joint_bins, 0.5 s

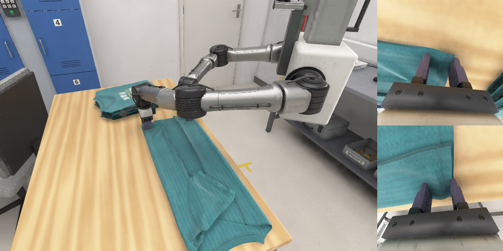R joints 82 8 -97 87 83 -82 43, 498 54 18, 0 0 -100, 61 -79 0, 38. L joints 88 22 -106 60 97 -74 74, 668 183 18, 0 0 -100, 61 -80 0, 39. Torso joints 219. Base. Camera 228 943 622, 23 -78 -58, -96 -29 0

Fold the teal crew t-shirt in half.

128 127 128 128 128 128 129 85 128 130 128 130 127 128 129 86 128 128 128 128
